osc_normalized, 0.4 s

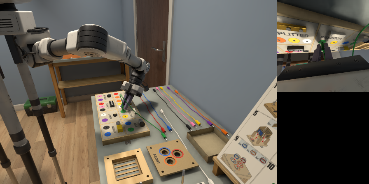R 590 -120 852, -54 -32 -78, 51 -86 0, 12. Base. Camera 455 -869 1285, 25 87 -43, 96 -28 -3

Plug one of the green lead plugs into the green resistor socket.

[-0.007, -0.002, -0.065, 0.000, 0.000, 0.000, 1.00, 0.000, 0.000, 0.000]
